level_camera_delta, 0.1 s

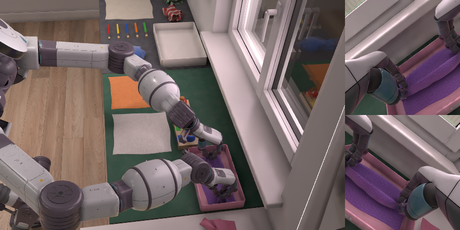R 232 1240 880, 6 100 2, 96 -6 26, 0, tips 22 51 152, 29 70 154, 6 69 153. L 206 1239 1065, 6 100 0, -100 6 -5, 0, tips 22 -50 152, 30 -70 154, 6 -67 154. Base. Camera 1287, 3 69 72, 100 -4 0

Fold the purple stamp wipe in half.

R509488502501500495500t501508497i500493497m500499499 L508487502500500495501t500491497i500507498m500502499
